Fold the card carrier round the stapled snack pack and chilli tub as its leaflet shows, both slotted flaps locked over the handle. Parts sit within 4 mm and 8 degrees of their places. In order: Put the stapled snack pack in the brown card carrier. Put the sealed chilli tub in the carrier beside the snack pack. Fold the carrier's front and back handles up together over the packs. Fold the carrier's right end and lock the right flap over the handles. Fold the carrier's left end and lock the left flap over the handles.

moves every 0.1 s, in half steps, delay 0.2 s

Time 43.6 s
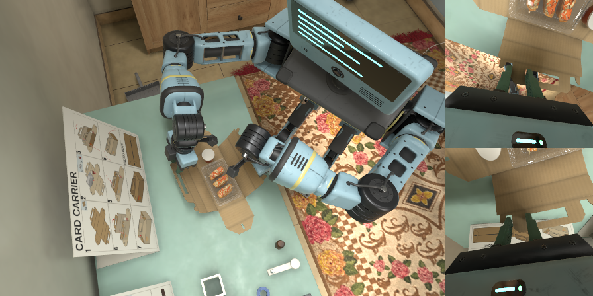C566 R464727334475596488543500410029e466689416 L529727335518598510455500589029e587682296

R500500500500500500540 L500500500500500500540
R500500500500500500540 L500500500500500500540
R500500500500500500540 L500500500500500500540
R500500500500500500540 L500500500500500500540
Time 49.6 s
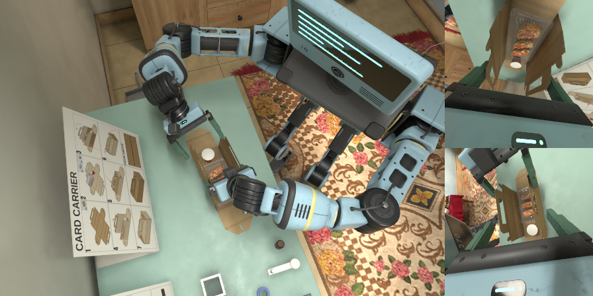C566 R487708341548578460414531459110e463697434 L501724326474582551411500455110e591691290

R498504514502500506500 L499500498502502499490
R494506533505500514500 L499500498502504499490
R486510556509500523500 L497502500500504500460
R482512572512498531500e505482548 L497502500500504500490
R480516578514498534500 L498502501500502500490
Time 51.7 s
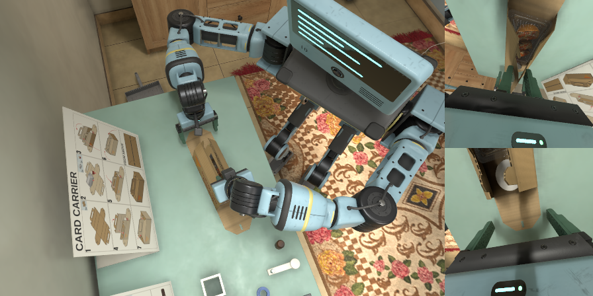C566 R480746370506599487409500460110e466702453 L500725326476582552409500458022e590691291

L500510500500500500492
L500512500
L500512500500500500497
L500516500
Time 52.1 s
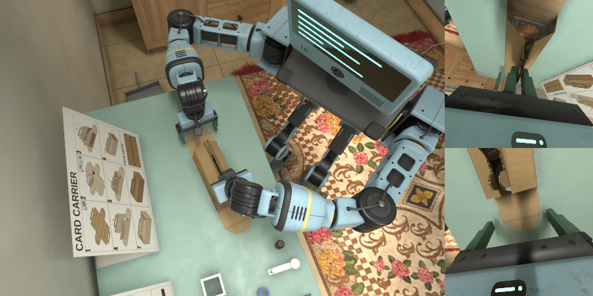C566 R480746370505599487409500460110e466702453 L500727326476582552409500458010e590692291

L500518500
L500522500
L500522500
L500522500
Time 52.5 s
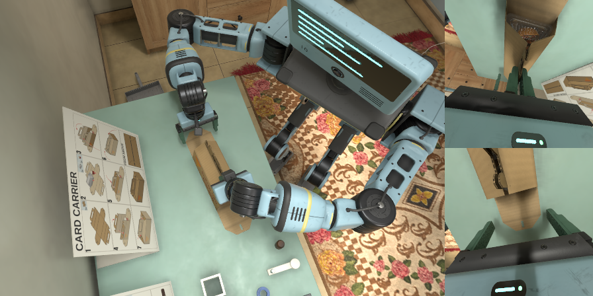C566 R480746370505599487409500460110e466702453 L500730326476582553409500458006e590694290

L500520500
hold
hold
L500520500
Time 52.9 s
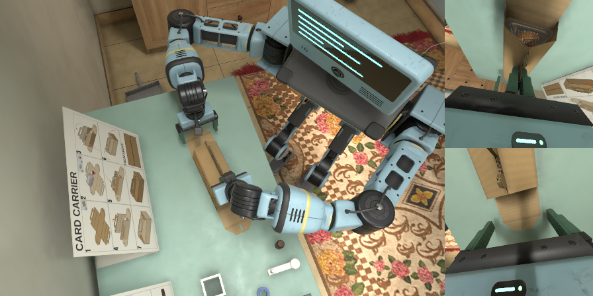C566 R480746370505599487409500460110e466702453 L500731326475581553409500458006e590695290

L500530500
L500538500
L500538500
L500534500
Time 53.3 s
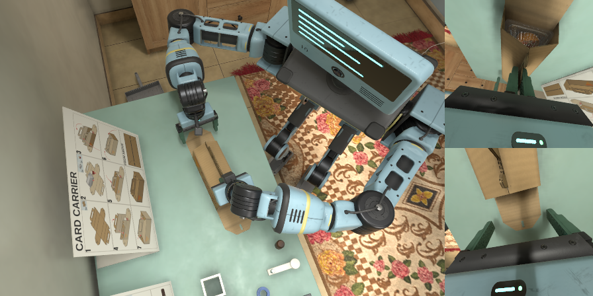C566 R480746370505599487409500460110e466702453 L500734326475581553409500458007e590697290

L500526500
L500520500
L500516500
hold
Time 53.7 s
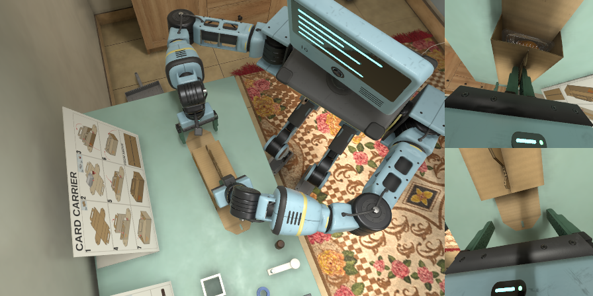C566 R480746370505599487409500460110e466702453 L500739326475581553409500458006e590700289

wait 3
L499502498500500500500
hold
hold
L500504500
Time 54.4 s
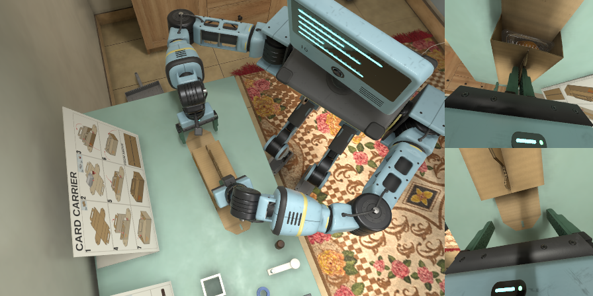C566 R480746370506599487409500460110e466702453 L500738326475581553409500458005e590700289

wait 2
L500510500499500498500
L501518502498500497500
L501520502
hold
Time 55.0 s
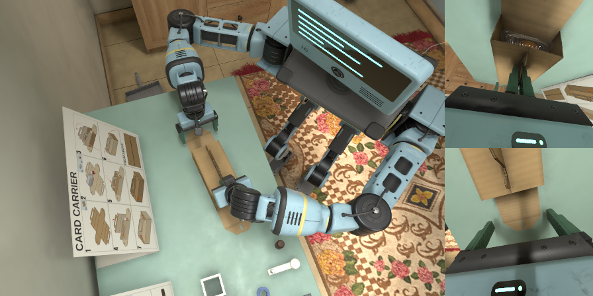C566 R480746370505599487409500460110e466702453 L500739326475581553409500458005e590700289

hold
L501522502
L501524502
L501526502
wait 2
R498518497504500502500 L501516502498500497495
R495534496508500504500 L500510500
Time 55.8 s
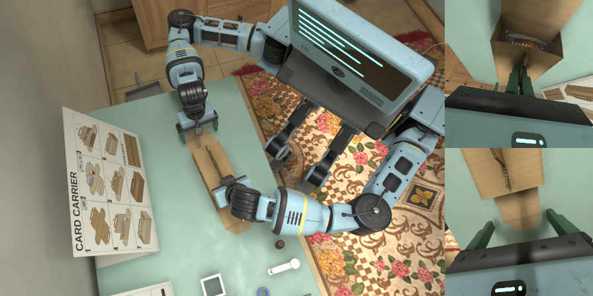C566 R480746370505599487409500460110e466702453 L500739326475581553409499458005e590700289

R495538496510498503500 L500508500
R498534497507498503500
R499526498504500502500
R500518500
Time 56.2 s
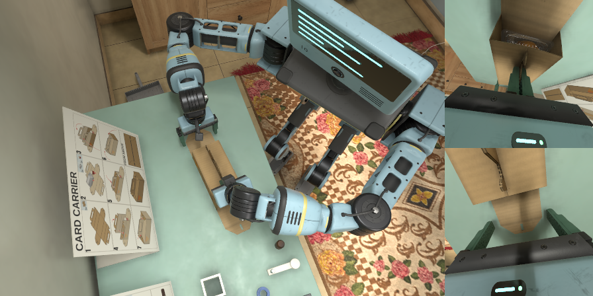C566 R479753369503600493409500459110e465704449 L500739326476582552409500458003e590700289

R500510500
hold
hold
R500506500500500500486 L500506500
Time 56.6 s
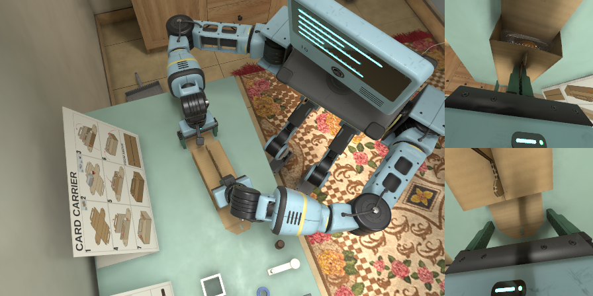C566 R479755369503600493409500459110e465705449 L500739326475582552409500458003e590700289

L498504501
R499506498502500499500 L497504500
R497506500 L497502500
hold
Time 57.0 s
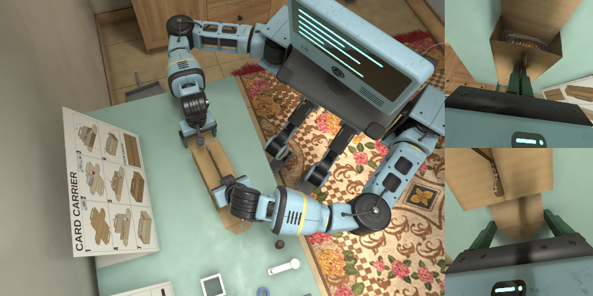C566 R479755369502600494409500459099e465705449 L500739326476582552409500458003e590700290

R497506500499500498496
hold
hold
R499492498498500497500
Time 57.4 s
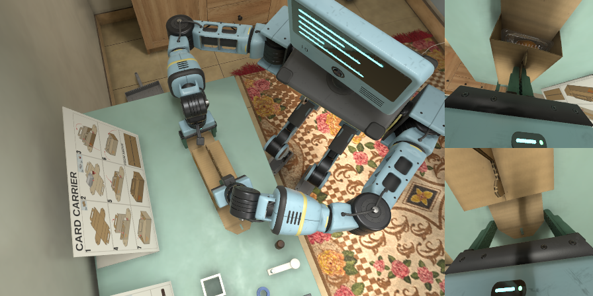C566 R479755369502600493409500459099e465705449 L500738326476582552409500458003e590700290

R501476494494500495500
R505456487488500494500
R510446476485500493500
R516450464484500494500
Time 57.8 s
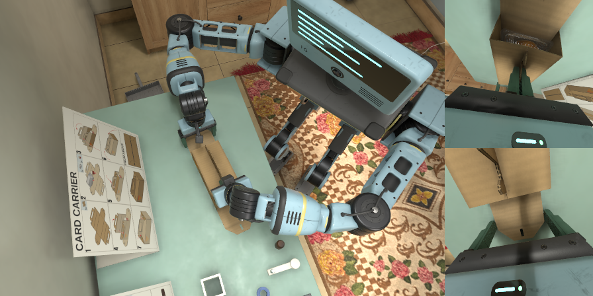C566 R480750368505599489409500459100e465704450 L500738325476582552409500458003e590700290

R519460457484500494500
R516476464487500495500
R511488475489500495500e500490493
R507494485e499494496
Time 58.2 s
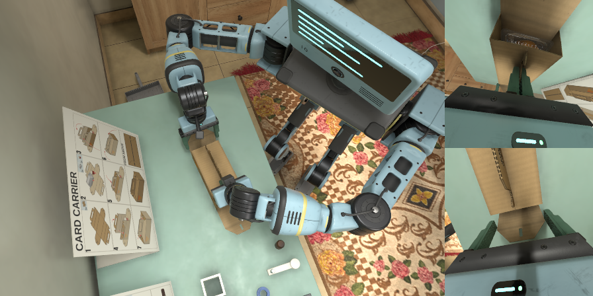C566 R483741361509597479409500459100e464703447 L500738325476582552409500458003e590700290

Re499498496
hold
hold
hold
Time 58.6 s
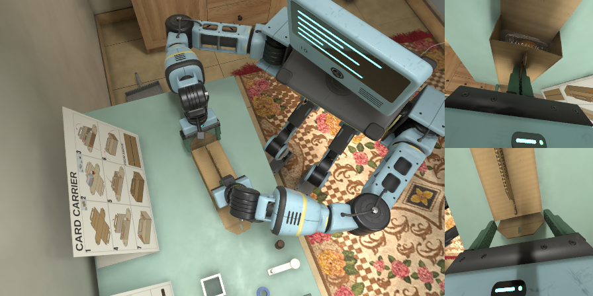C566 R484741359510597477409500459099e464702446 L500739325476582552409500458003e590700289

hold
hold
R500500500500500500510 L497502500
R498500504500500500508 L497500500
R490502520504500502500
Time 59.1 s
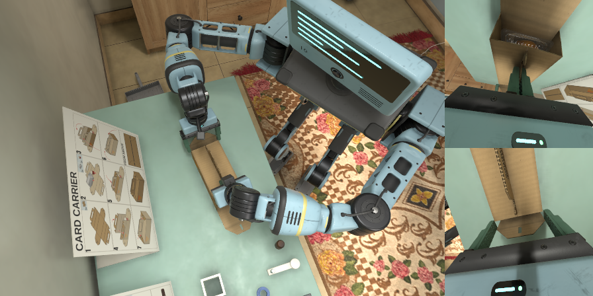C566 R484741359510597477409500459100e464702447 L500738325476582552409500458003e590700290

R480506541510500503500
R470508565515500507500
R467510578516500508500
R472508564513500505500
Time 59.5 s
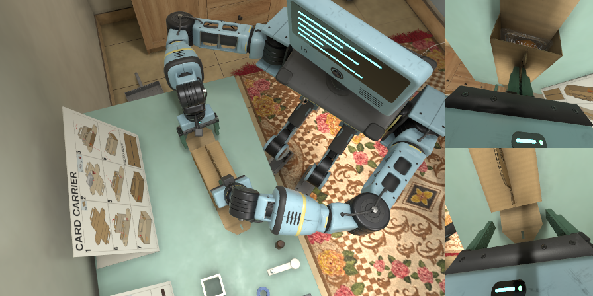C566 R480742367507598483409500459107e466702452 L500738325476582552409500458003e590700290

R482504540510500503500
R492502516
R498502504
hold
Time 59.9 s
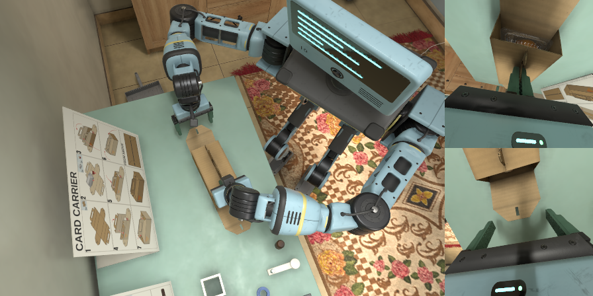C566 R476743377504599490409500459107e467702459 L500738325476582552409500458003e590700290

R500500500
R498500501500500500460
R494504509501500502460
R492508516501500502460
R494510512500500500460
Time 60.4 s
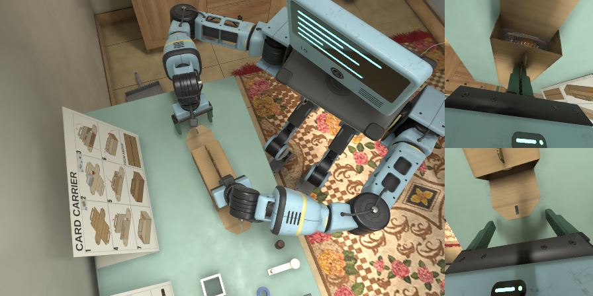C566 R475743378504599490409499459085e468702460 L500738325476582552409500458003e590700290

R498508504500500500460
R500504500502500499460
R499502498500500500473
hold
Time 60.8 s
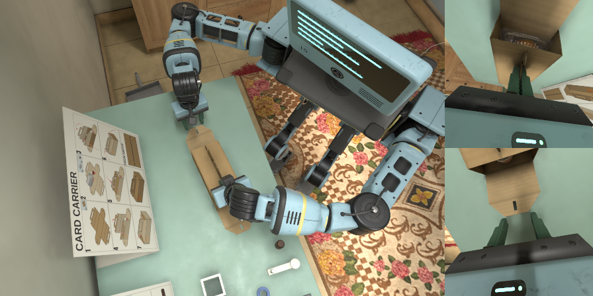C566 R474745379504599490409499459034e468702461 L500738325476582552409500458003e590700290

R500500500
hold
hold
R505492489496500498500
R510482476491500494500
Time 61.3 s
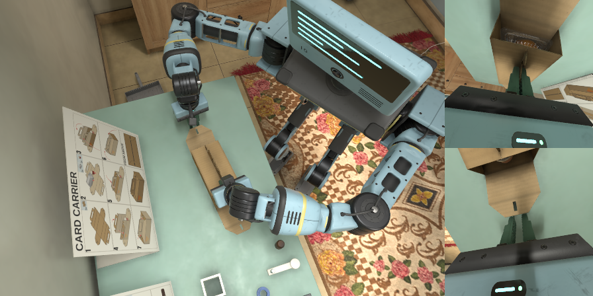C566 R474745379504599490409499459014e468702461 L500738325476582552409500458003e590700290

R517472461480500490500
R521466453472500488500
R523470447469500488500e501494502 L498502501
R525474443471500486500e499494498
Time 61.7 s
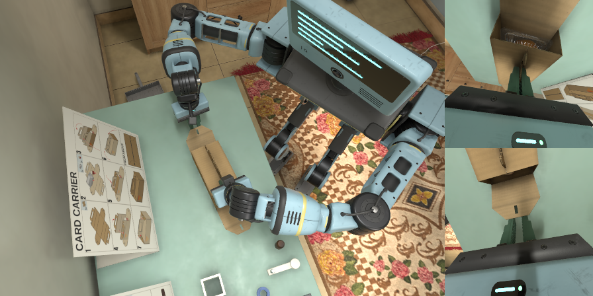C566 R478739372510597477409500459014e468702460 L500738325476582552409500458003e590700290

R525482443475500489500
R523492449481500491500
R517498461491500494500
R510500473
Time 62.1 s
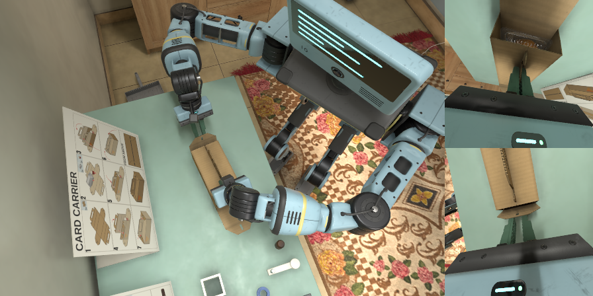C566 R483735361517590461409499459014e467702458 L500738325476582552409500458003e590699290

R507500485
hold
hold
R500500500
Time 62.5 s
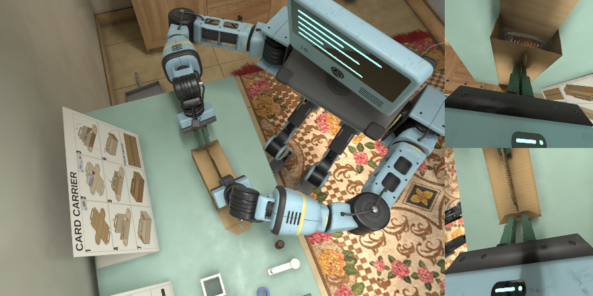C566 R485735356519589459409500459014e466702454 L500738325476582552409500458003e590699290

R500500497
R503502490 L501504502
R507504483
R509508479
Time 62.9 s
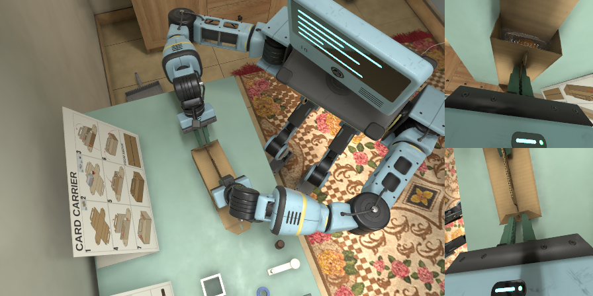C566 R485735356519589459409500459014e466702453 L500738325476582552409500458003e590699290

R509508479
R507510483
R505512489
R502512496
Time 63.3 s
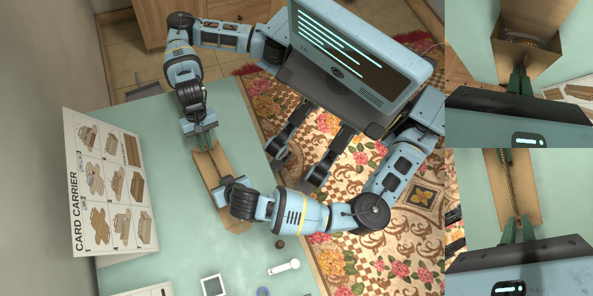C566 R487736352519589459409500459014e465703449 L500738325476582552409500458003e590699290

R502510499
R500508500 L501500502
R500504500 L501498502
R500504500500500500500
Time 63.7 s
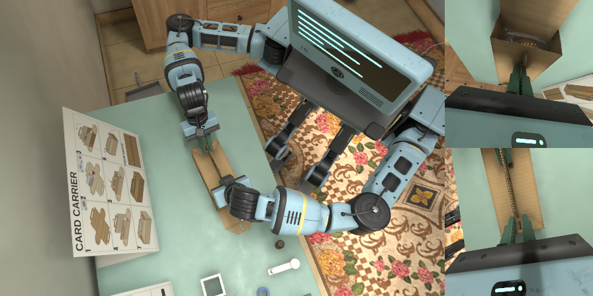C566 R487737351519589459409500459014e465703449 L500738325476582552409500458003e590699290

L498498501
hold
hold
L500496500500500500540
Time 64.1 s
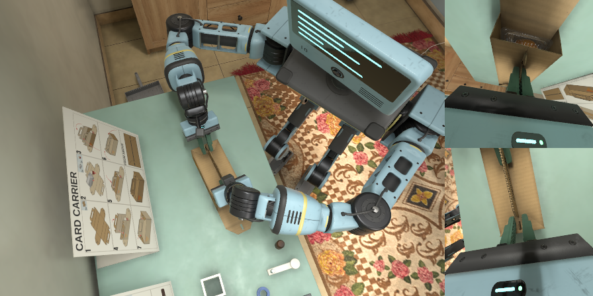C566 R487737351518589459409500459014e465703449 L500738325476582552409500458003e590699290

L500492500499500498540
L504490492493500497540
L511494477485500493540
L521496450474500487540e501460504
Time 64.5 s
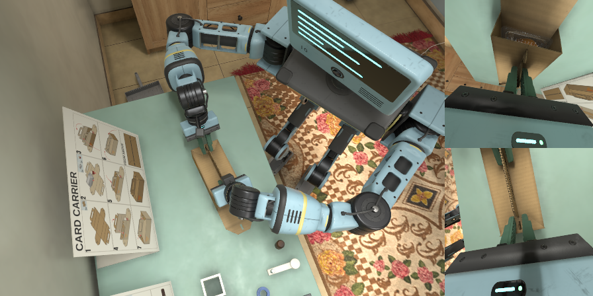C566 R487737351518589458409500459014e465703449 L500736325476583551409500458024e590698290

L531500426462500481540e500452507
L539506413456500480540e503454505
L541516412456500480536e507466503
L534536427466502483500e501486502
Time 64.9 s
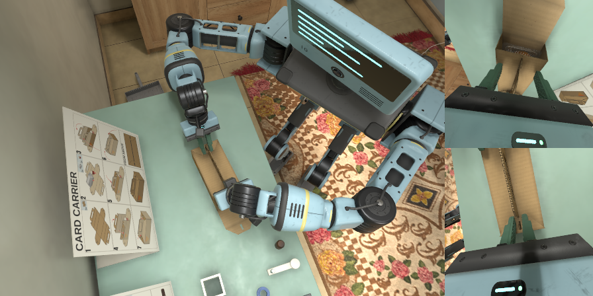C566 R487737351518589458409500459014e465703449 L506736313486594531409500458082e590689291

L523554449476502487500
L514548471485500493500
L508532487490500497500
L502514496
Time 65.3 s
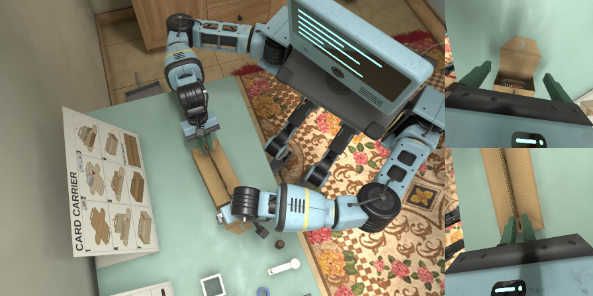C566 R487737351518589458409500459014e465703449 L512745300497600509409500458110e591688291

hold
hold
L500502500
hold
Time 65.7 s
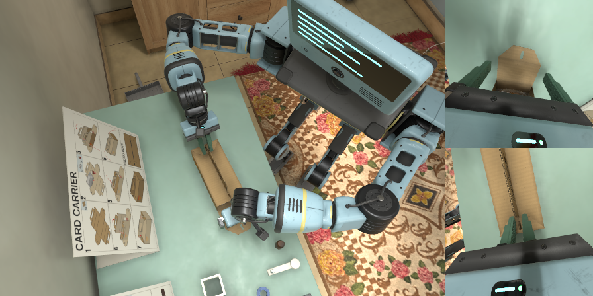C566 R487737351518589458409500459014e465703449 L512747299497600506409500458110e591689291

hold
L497512502
L496526505500498500500
L497530507
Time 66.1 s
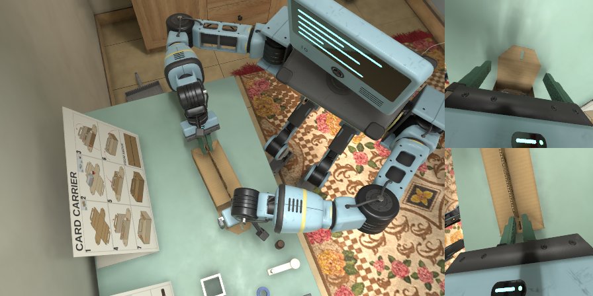C566 R487737351518589458409500459014e465703449 L512748299497600506409500458110e590689291

L498526504
L498520501
L500516500
hold
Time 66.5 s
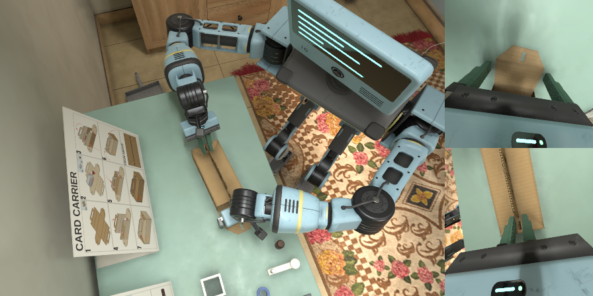C566 R487737351518589458409500459014e465703449 L512754300497600506409500457110e590693291

hold
L500508500502500499486
hold
L500508500
hold
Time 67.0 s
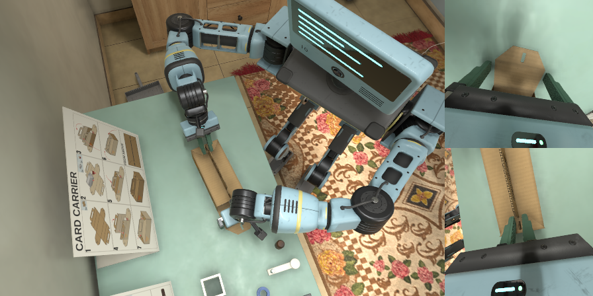C566 R487737351518589458409500459014e465703449 L512754300498600506410500457100e590693291

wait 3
L501494502504500499500
L499476506508500501500
L492456513512500506500
L487448524513500508500e507478500
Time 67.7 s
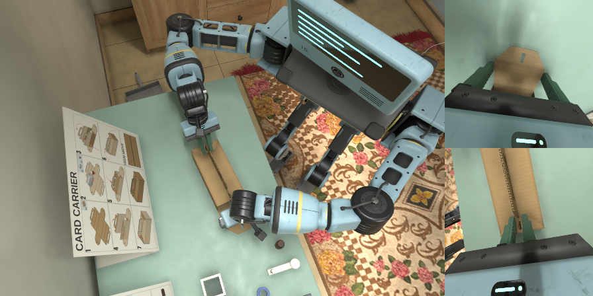C566 R487737351519589459409500459014e465703449 L512752300497600509410501457100e590693290

L481452536516500508500
L479460542516500508500
L481476536513500508500
L487488524507502507500
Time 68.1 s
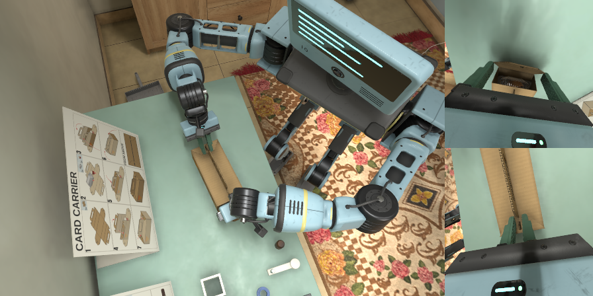C566 R487737351518589459409500459014e465703449 L509742307492598519410501457100e590689291

L492496513
hold
hold
L500498503501500502500
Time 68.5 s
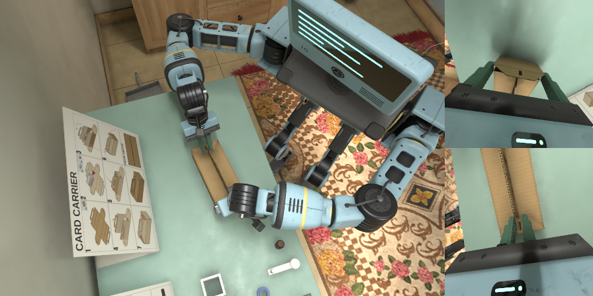C566 R487737351518589459409500459014e465703449 L507740309490597522410500457100e589689292

L500500500500500500500
hold
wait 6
L500500500500500500510
L500500500500500500508
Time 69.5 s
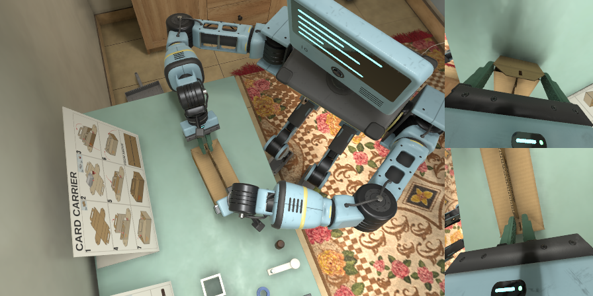C566 R487737351518589459409500459014e465703449 L507740310490597522410500457099e589690291

hold
L505502487497500500500
L514504468493500497500
L525506445489500495500
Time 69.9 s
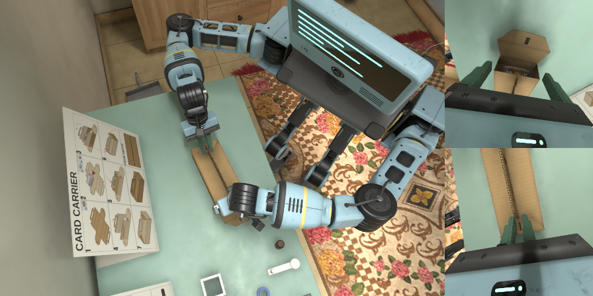C566 R487737351518589458409500459014e465703449 L508740309490597521410500457107e590689291

L534508427485500493500
L533508430485500493500
L523506449488500494500
L513504474
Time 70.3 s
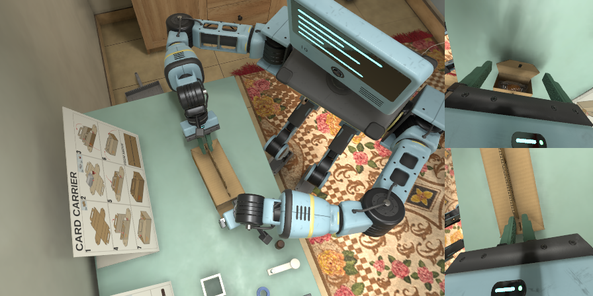C566 R487737351518589459409500459014e465703449 L514742295494599512410500457107e594689288

hold
hold
hold
hold
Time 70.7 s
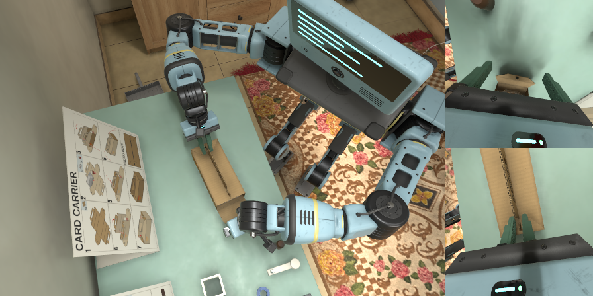C566 R487737351518589458409500459014e465703449 L516742292496599510410500457107e595689287

L503504490500500500460
L506508484499500498460e506496498
L505510489499500498460
L500506497
L500504500
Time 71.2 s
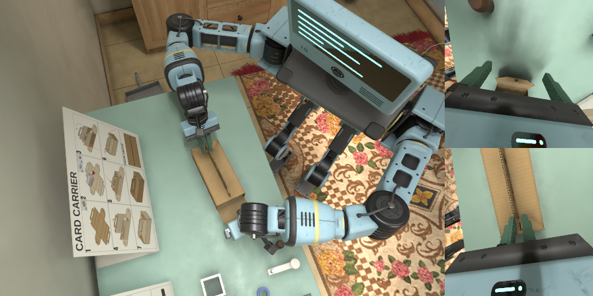C566 R487737351518589458409500459014e465703449 L517743290496600509410501457107e595688287

hold
L500502500500500500460
L500500500500500500460
L500500500500500500460
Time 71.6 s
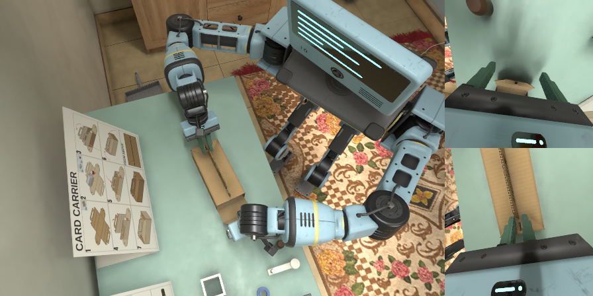C566 R487737351518589458409500459014e465703449 L517744290497600509410501457079e595689287

L500500500501500502460
L499500498501500502471
L499500498500500500500
hold
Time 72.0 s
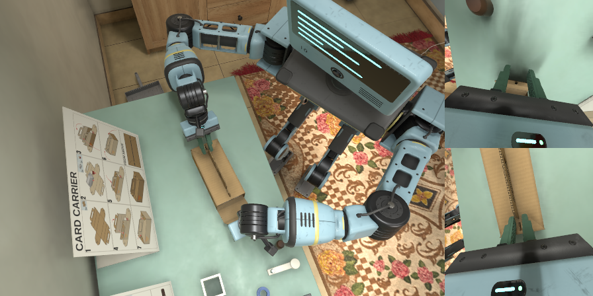C566 R487737351518589458409500459014e465703449 L517744290496599509410500457022e596689286

L500500503
L495494511504500502500
L489484523511500505500
L483474534519500509500
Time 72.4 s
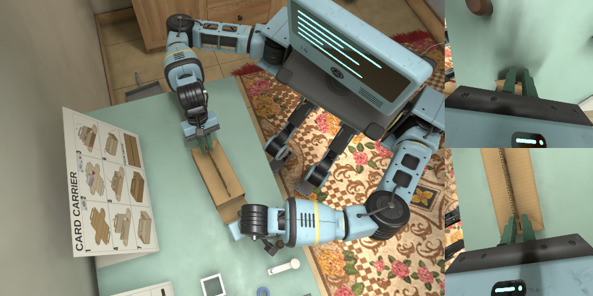C566 R487737351518589458409500459014e465703449 L516744290496599509410500457014e596689287

L476466546526500513500
L474468553530500515500
L472474557529500514500
L473484556525500511500
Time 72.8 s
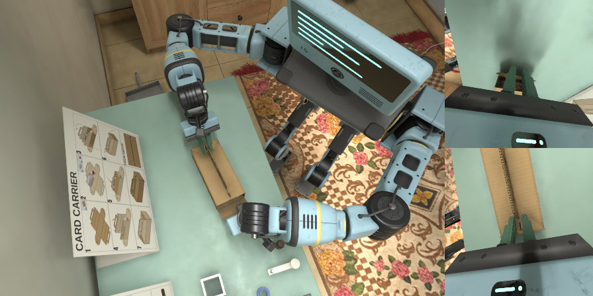C566 R487737351518589458409500459014e465703449 L512737300487595528409500457014e596690286

L476492552519500509500e489510505
L480498544511500505500e487500509
L482500537
L485506530
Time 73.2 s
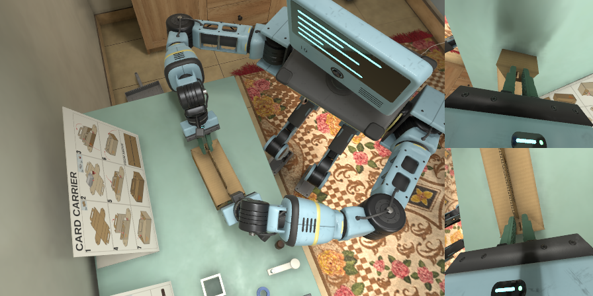C566 R487737351518589459409500459014e465703449 L507734310481590540409500458014e594692287

L485508528
L489512523
L493512515
L496514508
